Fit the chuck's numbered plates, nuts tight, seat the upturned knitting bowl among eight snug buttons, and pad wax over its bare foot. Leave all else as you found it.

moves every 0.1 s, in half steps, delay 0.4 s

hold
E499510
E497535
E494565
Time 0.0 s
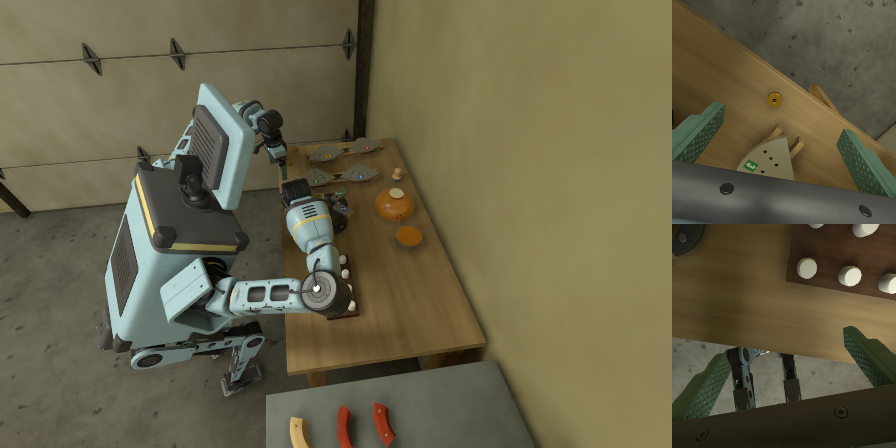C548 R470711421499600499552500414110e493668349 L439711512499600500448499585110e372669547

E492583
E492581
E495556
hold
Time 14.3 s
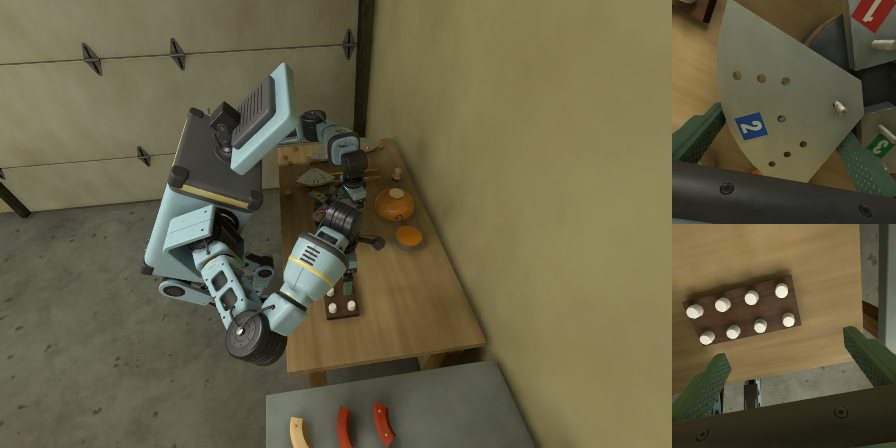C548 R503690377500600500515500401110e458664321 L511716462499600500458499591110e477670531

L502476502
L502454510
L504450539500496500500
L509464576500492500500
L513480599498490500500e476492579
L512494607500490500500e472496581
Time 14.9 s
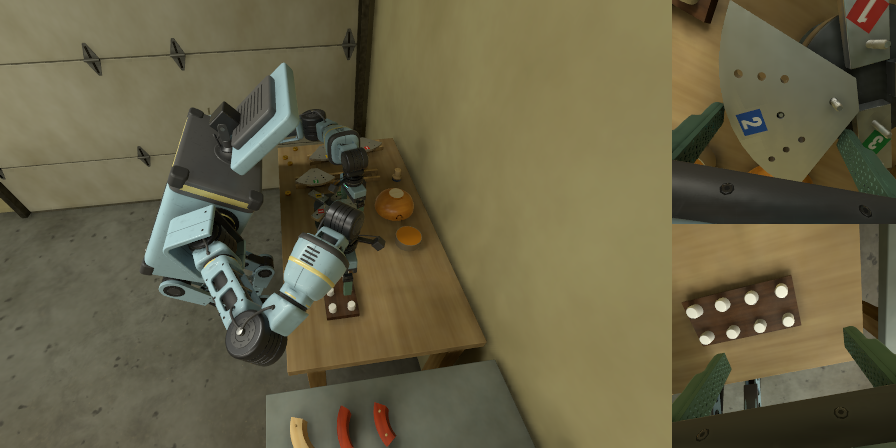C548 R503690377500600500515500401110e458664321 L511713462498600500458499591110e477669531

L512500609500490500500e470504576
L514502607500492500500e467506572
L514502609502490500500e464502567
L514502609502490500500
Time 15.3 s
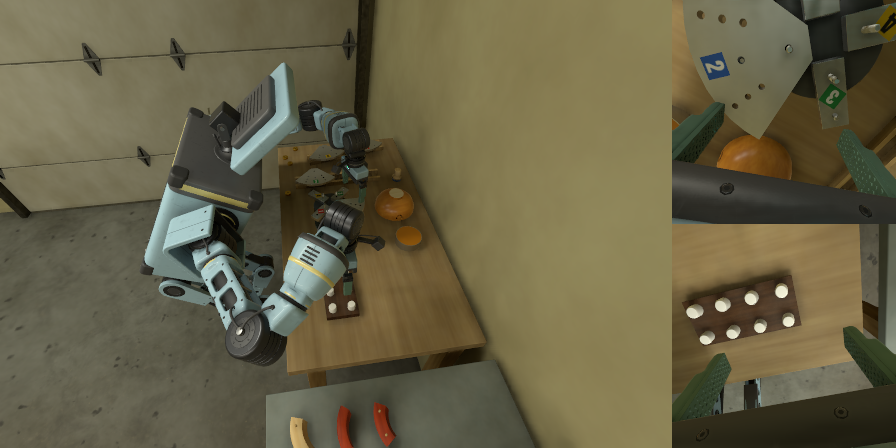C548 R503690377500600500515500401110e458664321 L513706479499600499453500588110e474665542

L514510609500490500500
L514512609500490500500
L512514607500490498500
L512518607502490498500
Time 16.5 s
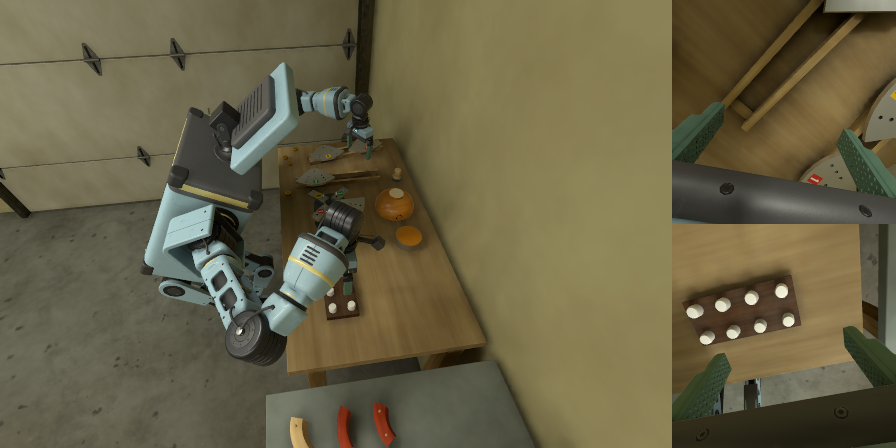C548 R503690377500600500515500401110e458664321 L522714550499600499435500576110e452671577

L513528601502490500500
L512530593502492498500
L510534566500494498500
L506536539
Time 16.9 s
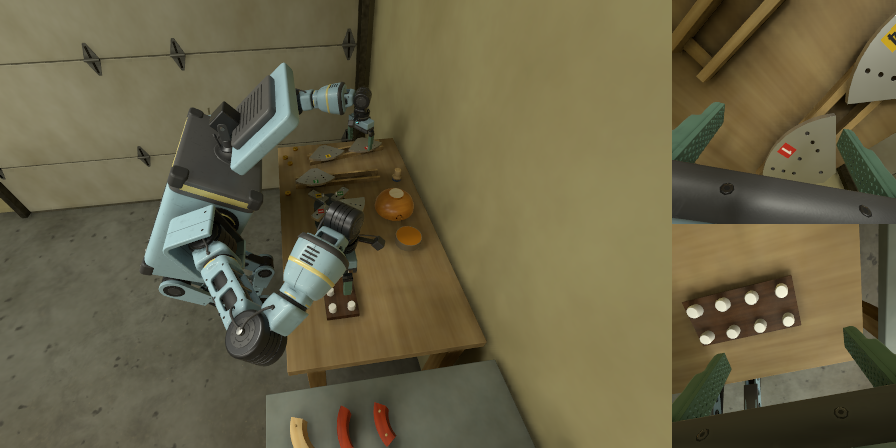C548 R503690377500600500515500401110e458664321 L525719573499600499430500571110e448672580

L504524515502498500500
L502508502
hold
hold
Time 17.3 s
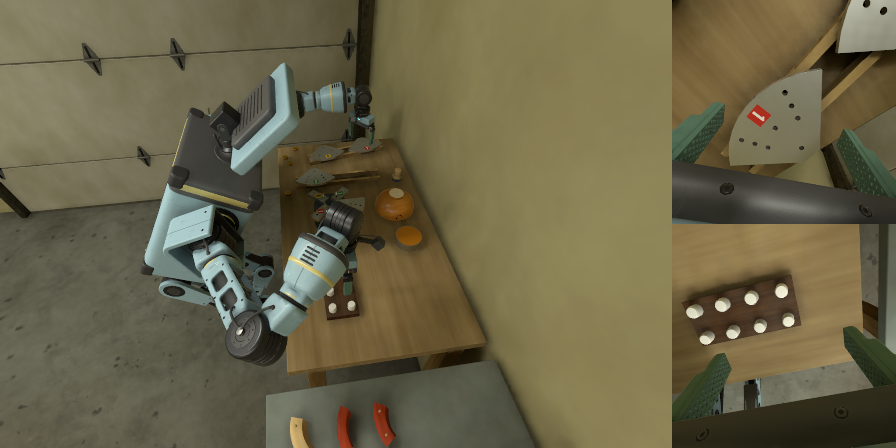C548 R503690377500600500515500401110e458664321 L527726590500600499426501567110e451675578

L502518500
L506534499500498502500
L506540499
L504536499
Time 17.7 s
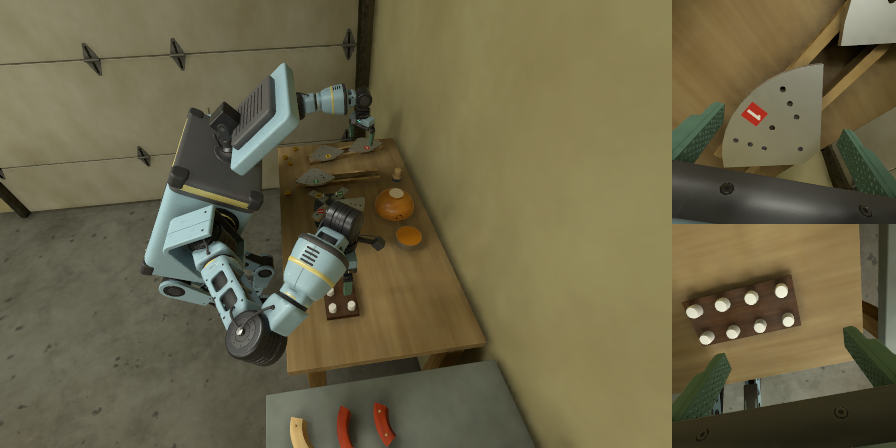C548 R503690377500600500515500401110e458664321 L528728591500600500425500567110e451676577

L504528503
L507520507
L510516512
L510514512
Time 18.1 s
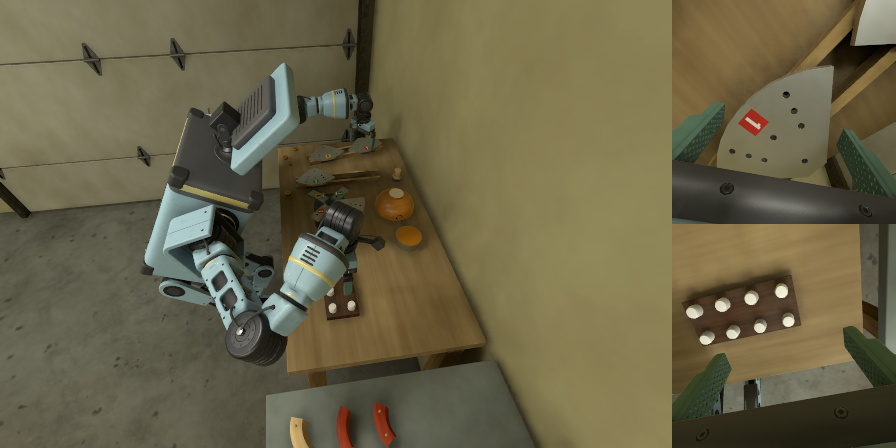C548 R503690377500600500515500401110e458664321 L529734591499600500425499566110e453679576

L507508505
hold
L500500502
L500500502500500500460
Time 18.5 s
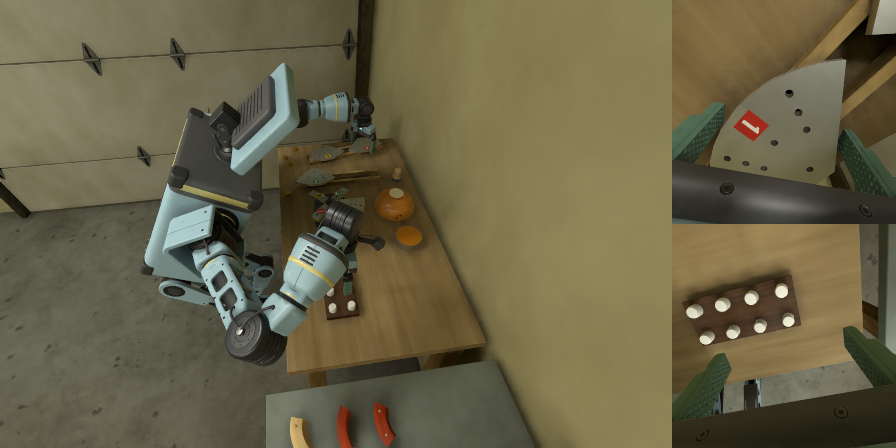C548 R503690377500600500515500401110e458664321 L530739593499600500425499566110e455681573

L500500502500500500460
L500500500500500500460
L500500500500500500490
L500500500500500500490
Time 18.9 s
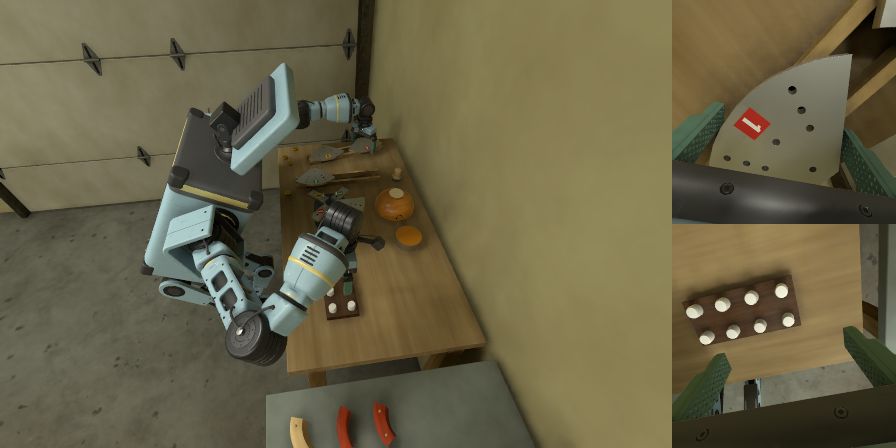C548 R503690377500600500515500401110e458664321 L531740593499600500425499566110e457681571

L500500500500500500490
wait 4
L500476498
L497452493500502500500
L490442470500508498500
L480444444500514500490e458474538
L471450425500518500490e460476538
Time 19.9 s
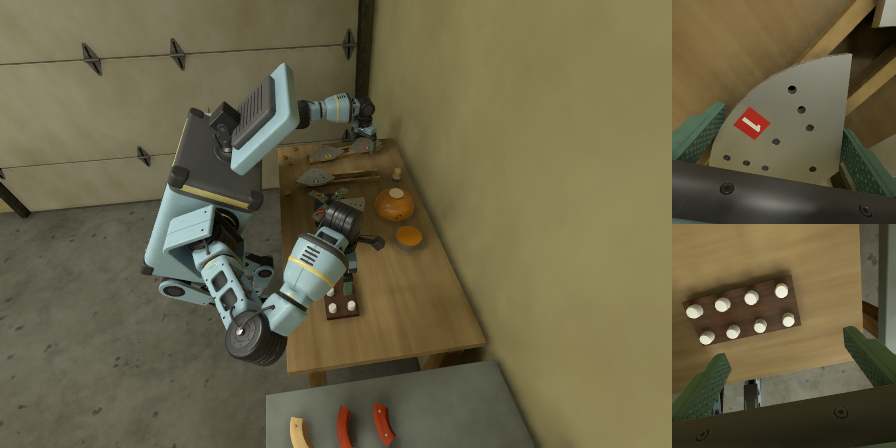C548 R503690377500600500515500401110e458664321 L531739593499600500425499566108e457681571

L467458412500518500490e461486532
L466462406500518500500e468492523
L466460404500520500500e480486515
L466460406498520500500e489484508
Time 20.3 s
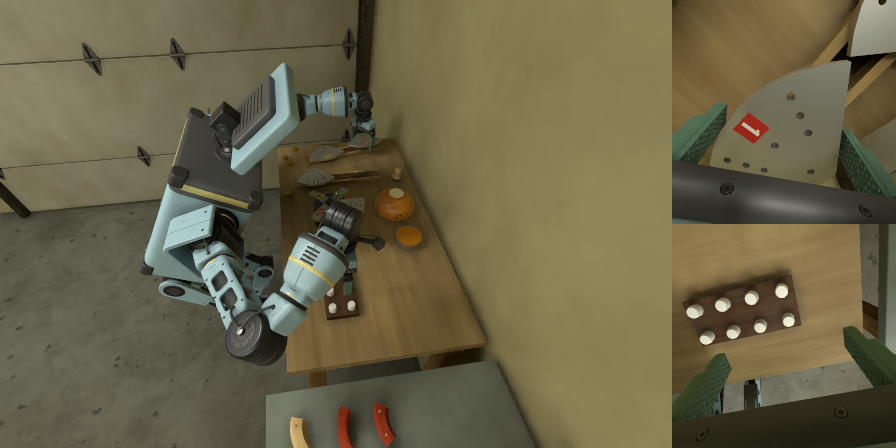C548 R503690377500600500515500401110e458664321 L528728585499600500430499571105e452677577

L464462406498520502500e495488503
L466462404500520500500e505486497
L464464404500520500500e511488492
L466460404498520500500e509484491
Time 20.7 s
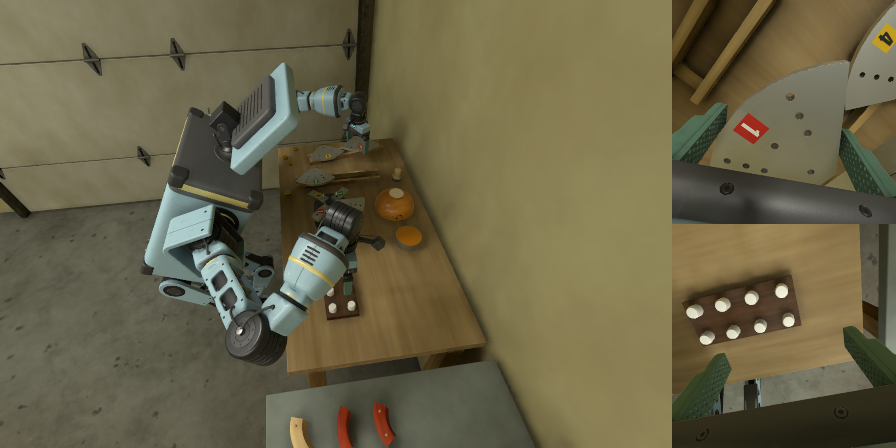C548 R503691377500600500515500401110e458664321 L520720565500600501441499581105e445674582

L466462404498520502500e519486485
L466464404500520500500e523482479
L466468402500520500500e526482478
L465476400498520500500e531482470
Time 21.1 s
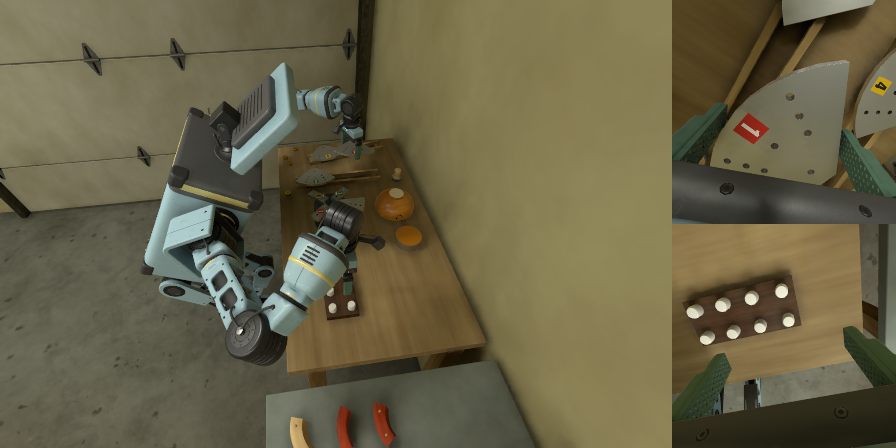C548 R503690377500600500515500401110e458664321 L512712545500600501453499588105e445671582

L462488401500518502500
L464492402500518500500
L463500399500520500500
L463498399498520500500
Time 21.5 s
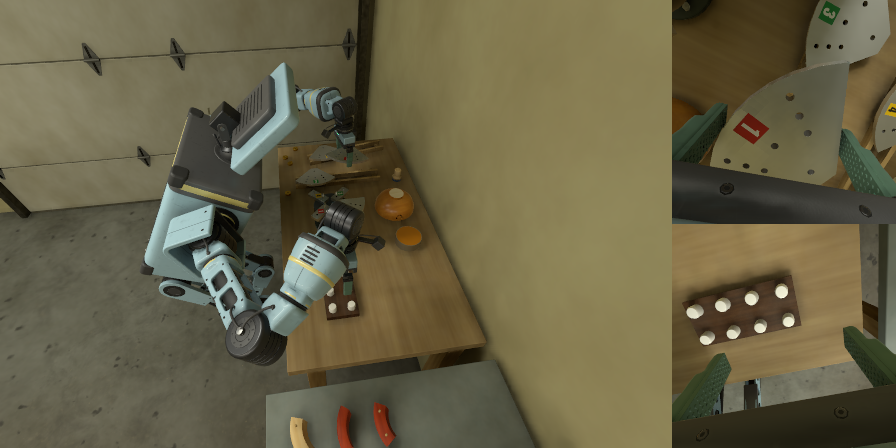C548 R503691377500600500515500401110e458664321 L504706524499600501467499594105e450667578

L463496399498520500500
L465498400498520500500e542488440
L463498399500520500500e542488434
L463498399500518500500e539488427
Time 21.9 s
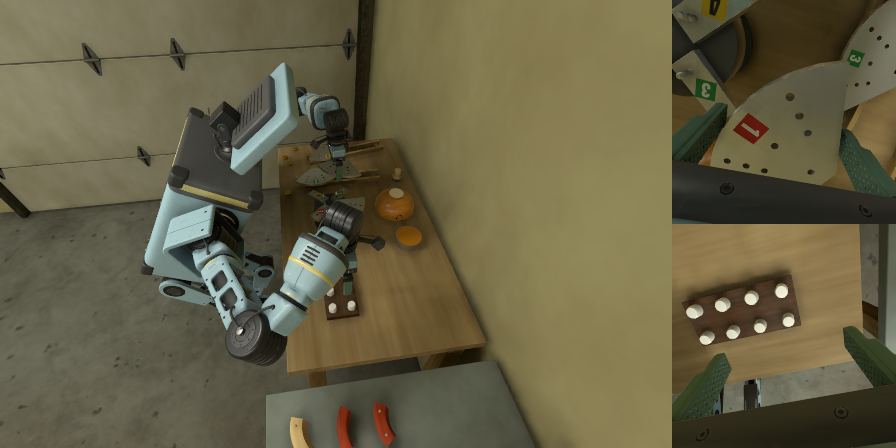C548 R503690377500600500515500401110e458664321 L496705503499600501481499598105e458666570

L462498401500518500500e536488423
L464500406498520500500e532492420
L465504408498518500500e526492421
L475512427498514500500
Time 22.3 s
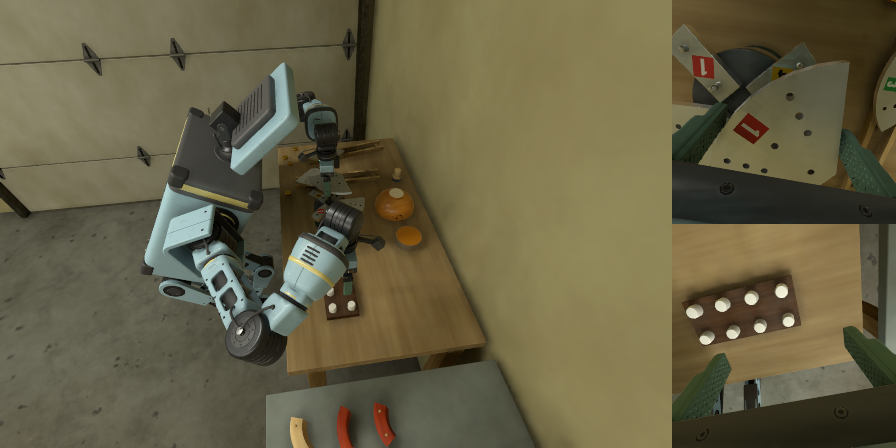C548 R503690377500600500515500401110e458664321 L488705481499600501496499600105e467664556

L483520453500510500500
L491514476
hold
hold
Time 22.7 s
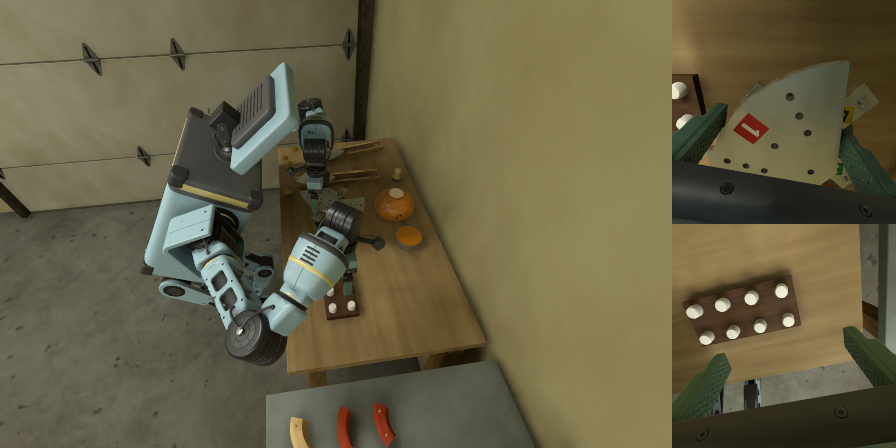C548 R503691377500600500515500401110e458664321 L480706461499600501510499600105e474662539

hold
L493502503500500498500
L487504504499500494500
L491502505
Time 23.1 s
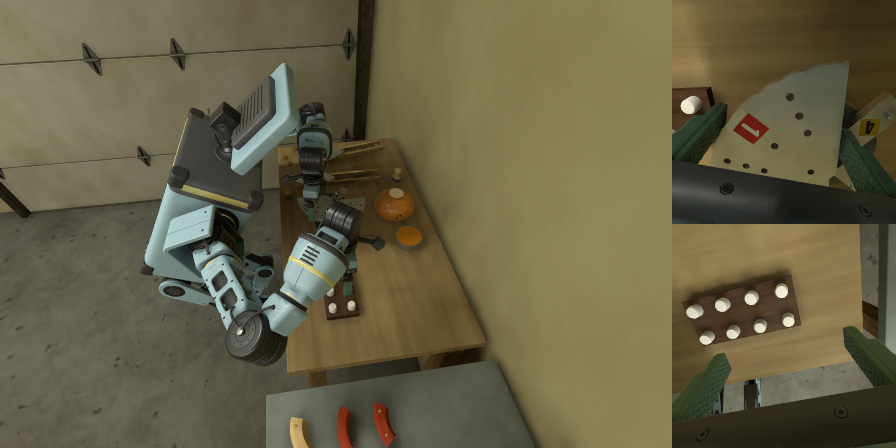C548 R503690377500600500515500401110e458664321 L478708456499600501513499599105e476663533

hold
L500498500
hold
hold
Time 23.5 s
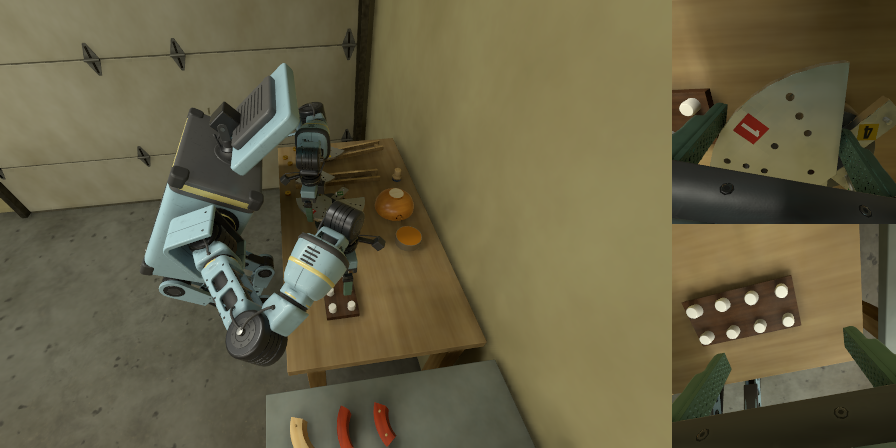C548 R503690377500600500515500401110e458664321 L477709457502600500513500599105e476663534

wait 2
L500500500
L500504500
L500504500
L500504500
L500502500
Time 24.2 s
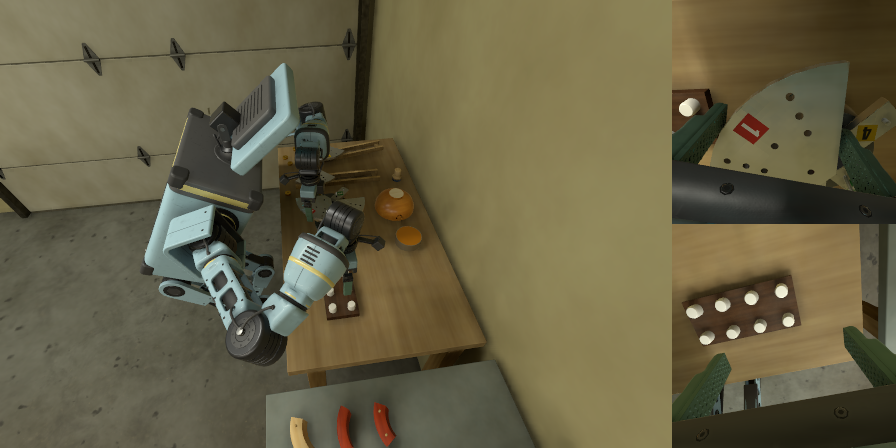C548 R503690377500600500515500401110e458664321 L477709457502600500513500599105e476663534

L500502500
L500502500
L500504500
L500504500
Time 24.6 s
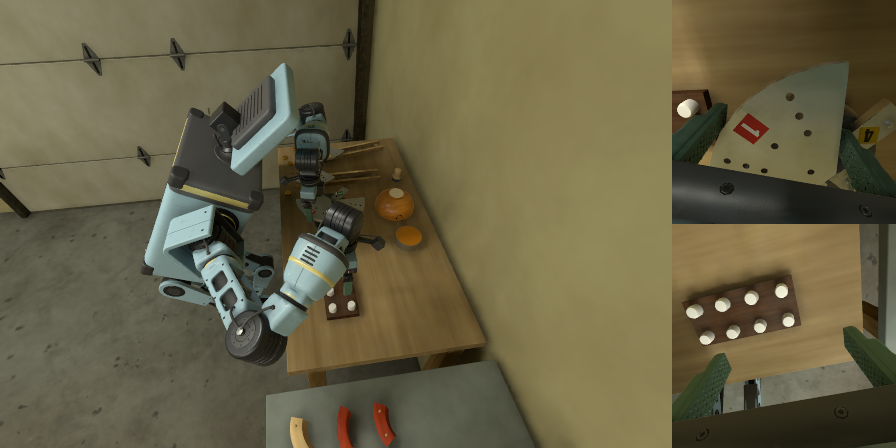C548 R503690377500600500515500401110e458664321 L477710457502600500513500599105e476664534

hold
L500500500
hold
hold
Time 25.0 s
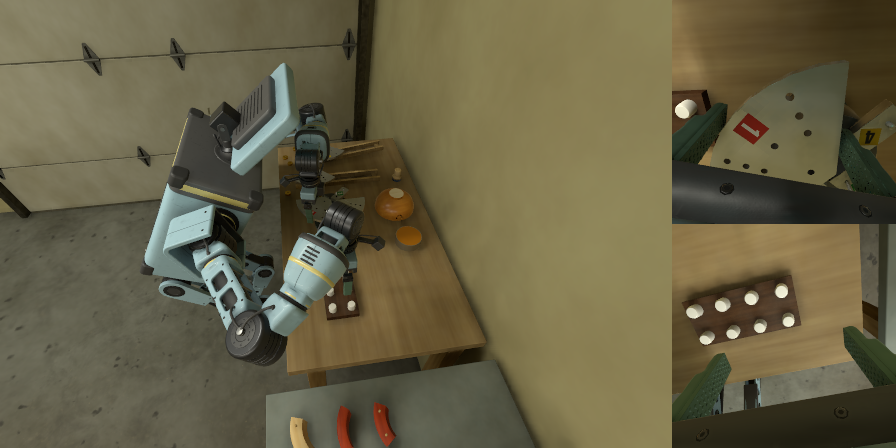C548 R503690377500600500515500401110e458664321 L477711457502600500513499599105e476664534

hold
L500500500
L498506500
L498510500
L500510500
L500510498
L500510500
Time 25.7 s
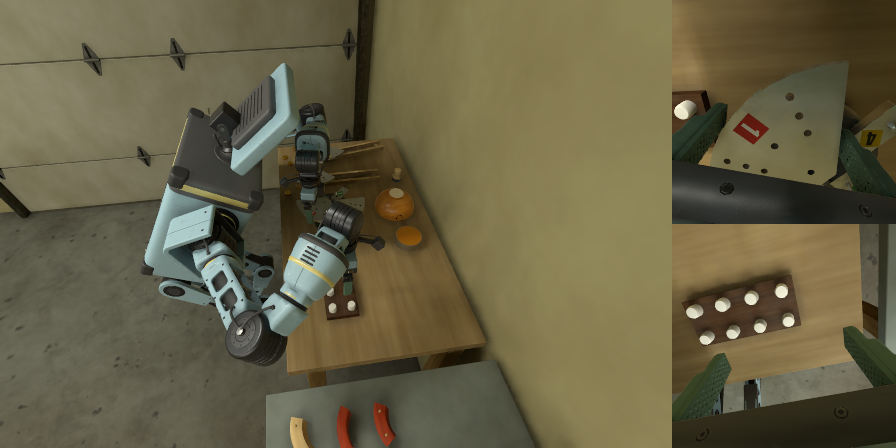C548 R503690377500600500515500401110e458664321 L477712457502600500513500599105e476665534

L498510500
L498512500
L500508498
hold
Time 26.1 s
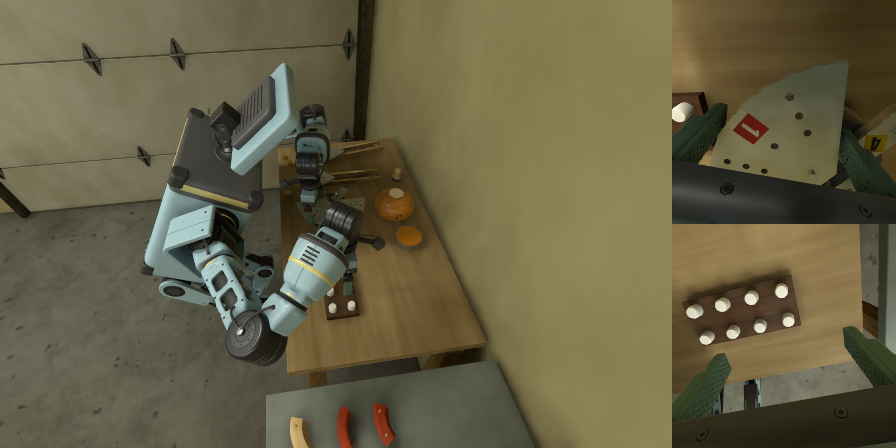C548 R503690377500600500515500401110e458664321 L477714457502600500513500599105e476666534

hold
hold
L498502500500502500510
hold
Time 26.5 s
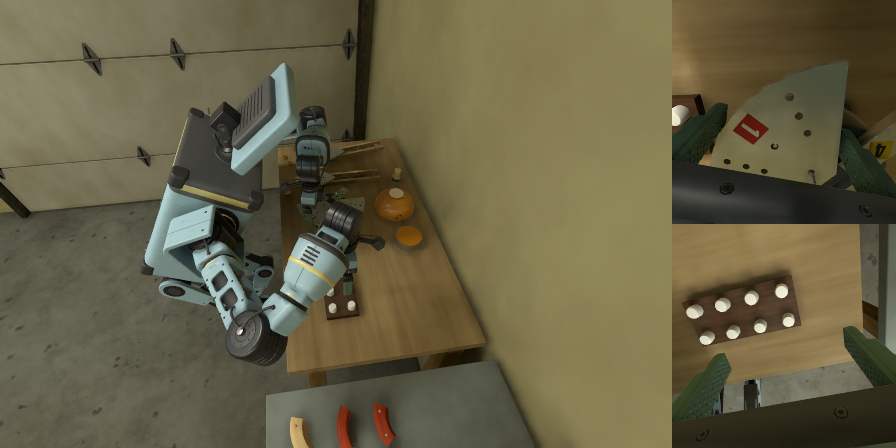C548 R503690377500600500515500401110e458664321 L477717457502600500513499599105e476668534

hold
hold
hold
hold
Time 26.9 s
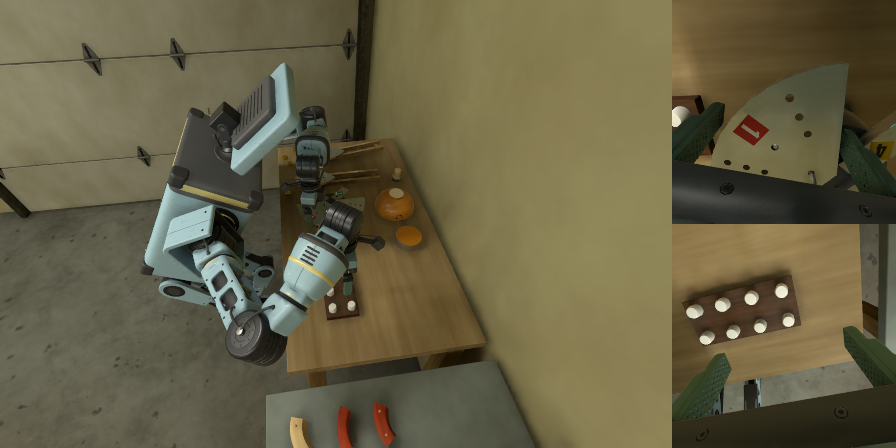C548 R503690377500600500515500401110e458664321 L476717457502600500513500599110e476668535

L502476502
L501454506500502500500
L501452518500522498500
L501464533500544500500
L501478545502558500500
L502492551500562500500
L502498553500562500500e482508550
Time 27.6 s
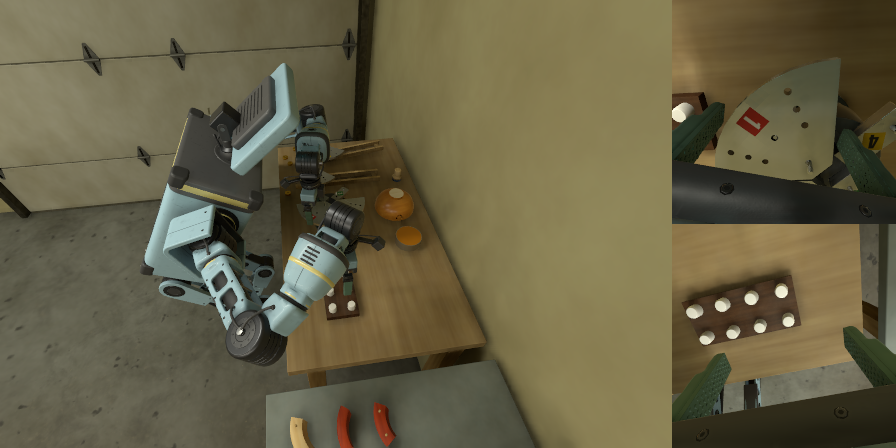C548 R503690377500600500515500401110e458664321 L477712458502600500514500599110e476665535

L500500553502562500500
L500500553502564500500
L502500553502564500500e476504551
L502500555500564500500e470488550
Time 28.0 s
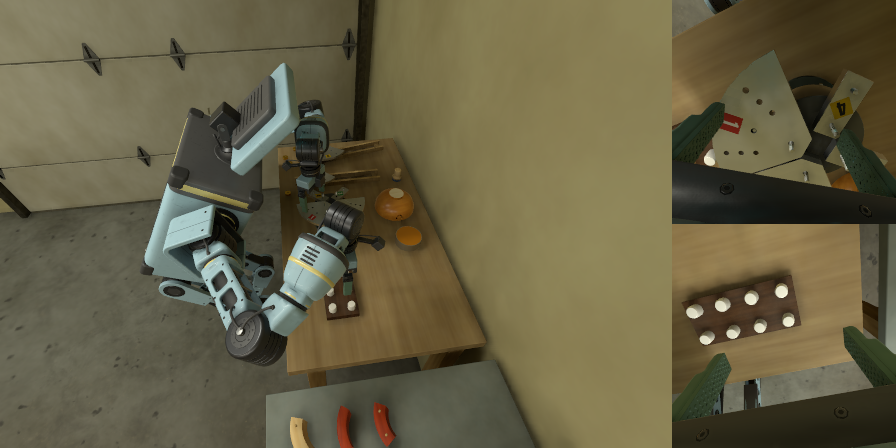C548 R503690377500600500515500401110e458664321 L477707466502600499551500586110e473665543

L500500553500564500500e470496548
L500500553502564498500e470506548
L502500553502562498500e471512544
L502500555502564500500
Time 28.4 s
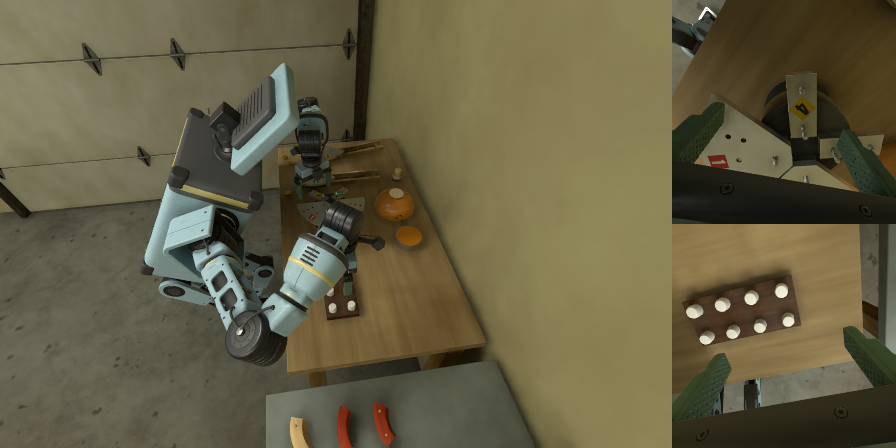C548 R503690377500600500515500401110e458664321 L477707478501600499585500553110e469667554

L502502555502564500500
L502500553502564500500e463494543
L502500553502564500500e462486539
L502500553500564500500e462500537
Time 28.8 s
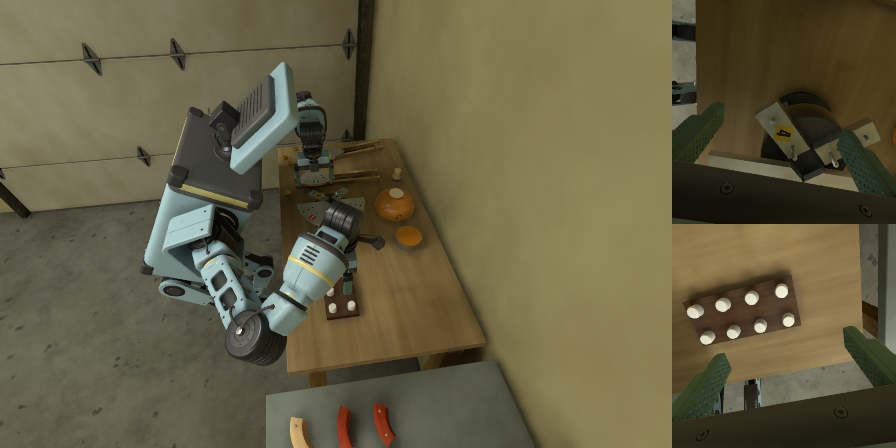C548 R503690377500600500515500401110e458664320 L477706489501600499600499508110e462667565

L500502553500562500500e465512533
L500510553502562498500e465516531
L500516551502564498500e465520529
L503522547502564500500e465520529
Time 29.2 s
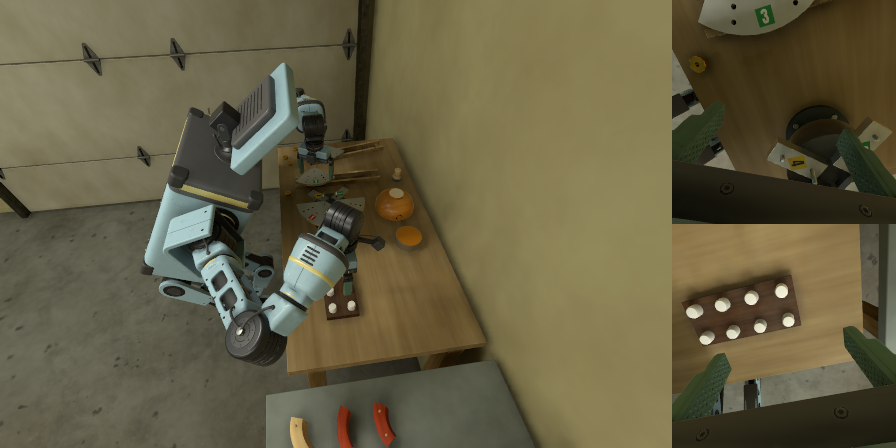C548 R503690377500600500515500401110e458664321 L478707501500600499592500461110e454668574

L501528545502562500500e466518525
L502532543500562500500
L502532543500564500500
L502534541502564498500
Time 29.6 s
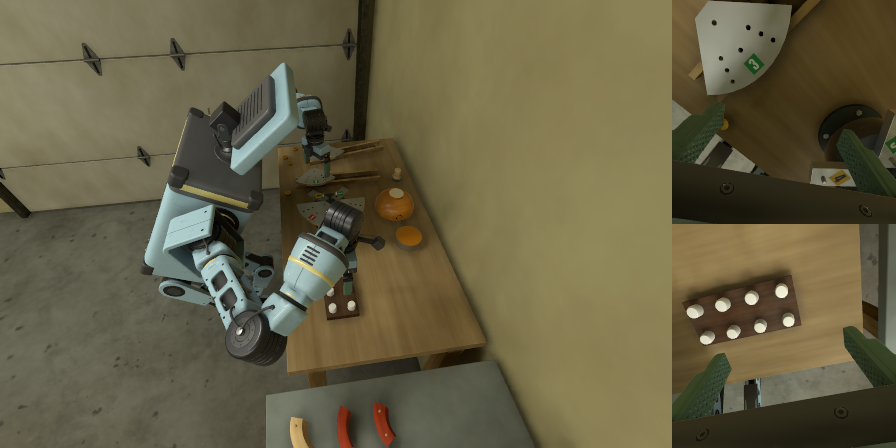C548 R503690377500600500515500401110e458664321 L478708513500600499564500423110e446671581

L502536539502564498500
L501538535500562500500
L501538531500556500500
L501536522500542500500
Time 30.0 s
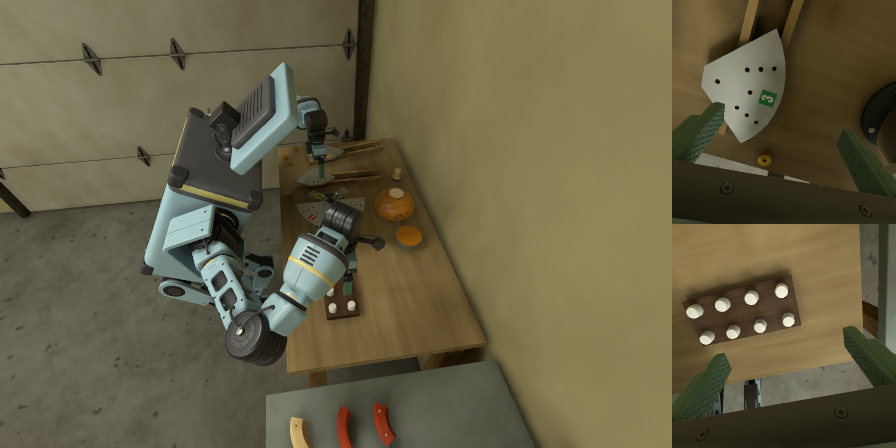C548 R503690377500600500515500401110e458664320 L479715522499600499521500402110e439676587

L500532512500524500500
L501520506500510498500
L500508502500504498500
hold
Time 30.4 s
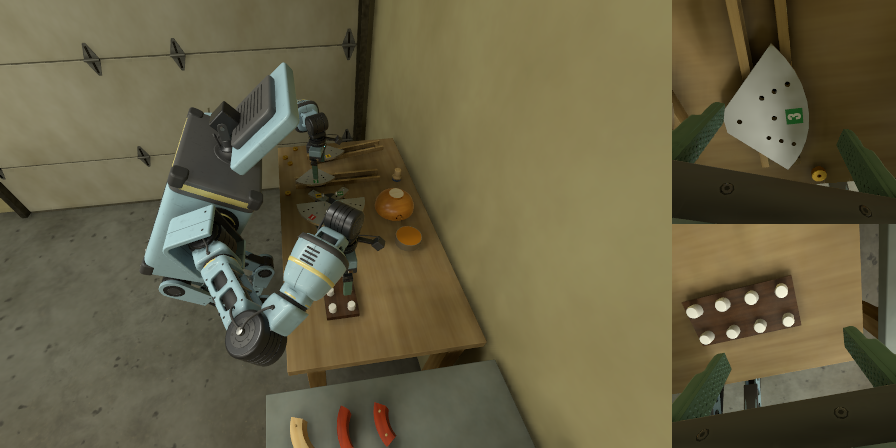C548 R503690377500600500515500401110e458664321 L479723530500600500476500403110e432680590

hold
L500518498
L500534498e498504502
L500540498500500502500e498510502
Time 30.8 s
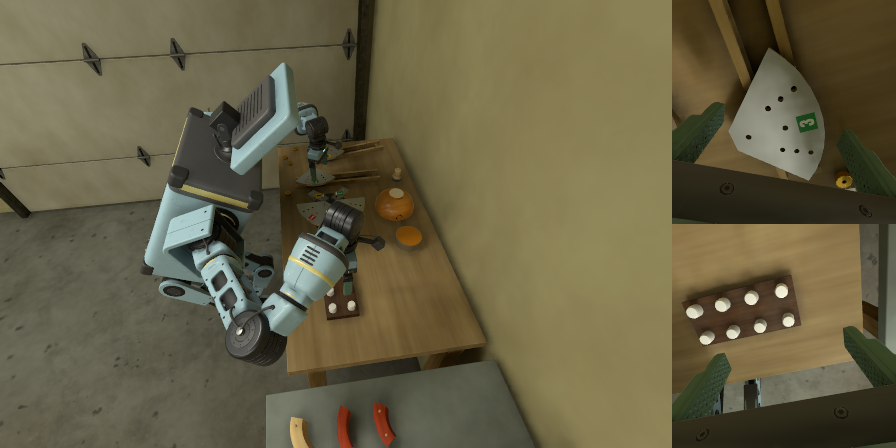C548 R503690377500600500515500401110e458664321 L479728531500600500465500406110e430682591

L500536500e498512500
L494530501
L489520504
L485516504
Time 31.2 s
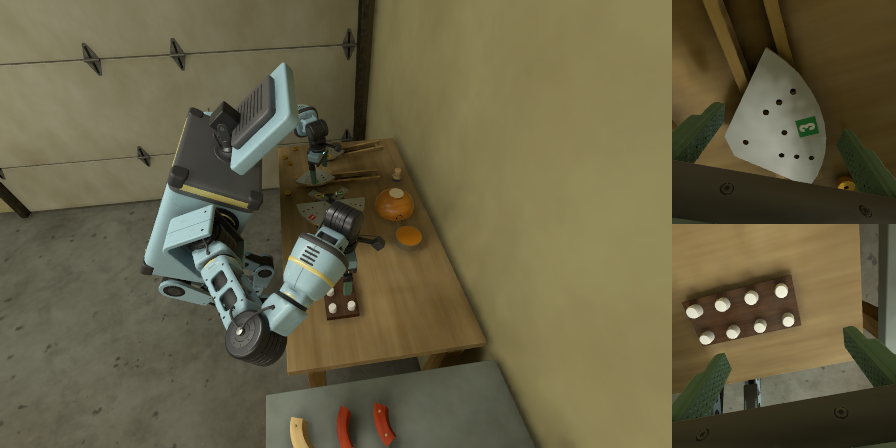C548 R503690377500600500515500401110e458664321 L479732531500600500465500406110e430683591

L485514504
L491508503
hold
hold
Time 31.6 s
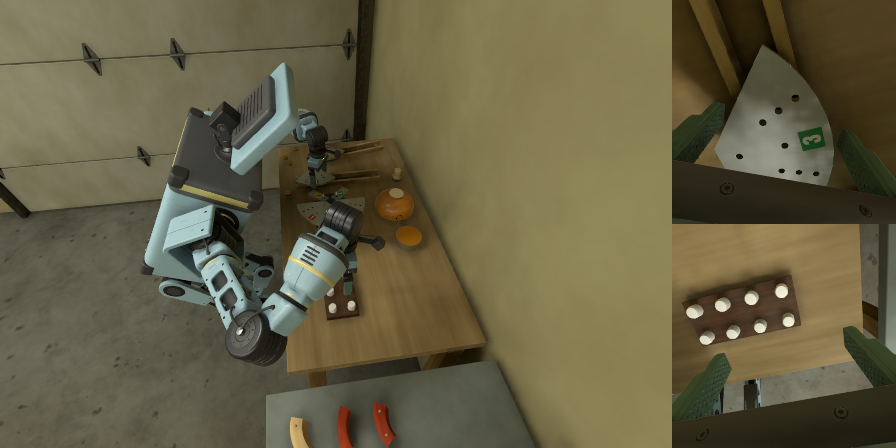C548 R503690377500600500515500401110e458664321 L478738531500600500465499406110e428685591

L500500500500500500460
L500500500500500500460
L500500500500500500490
L500500500498500500490
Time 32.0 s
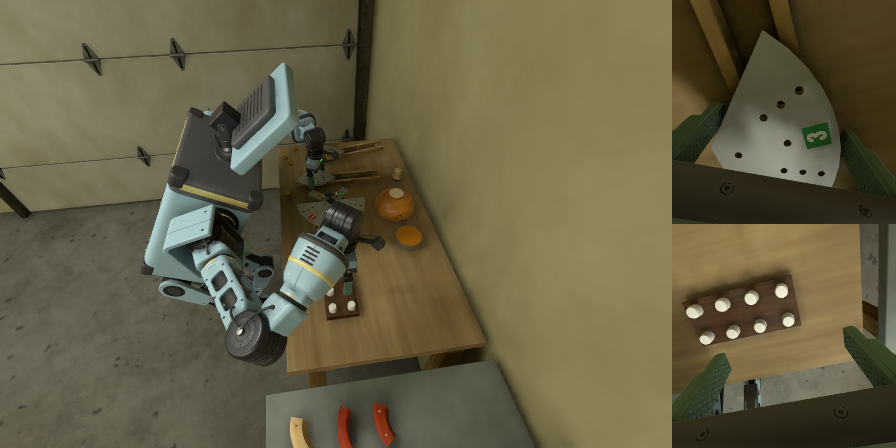C548 R503690377500600500515500401110e458664321 L476740532500600500465499406110e427685592

L500500500498500500490
L500500500500500500500
hold
hold
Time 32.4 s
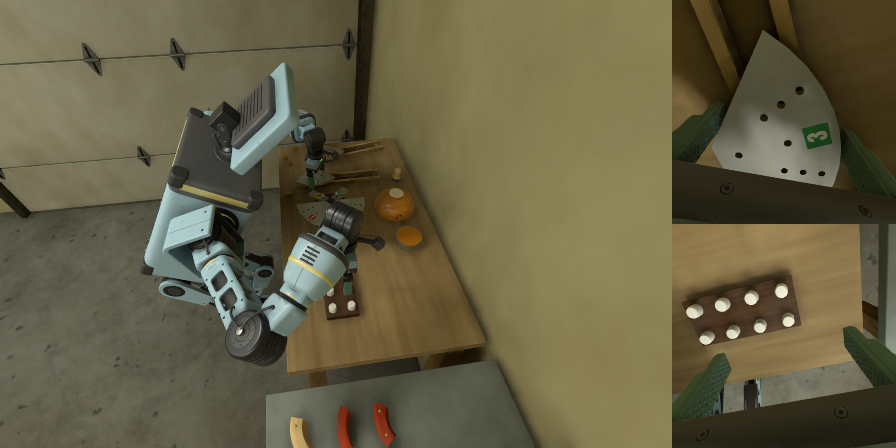C548 R503690377500600500515500401110e458664321 L476740532500600499465499406108e427685592

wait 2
L500478500500498500500
L500456498500494500500
L503446494500478500500
L505448491500460500500
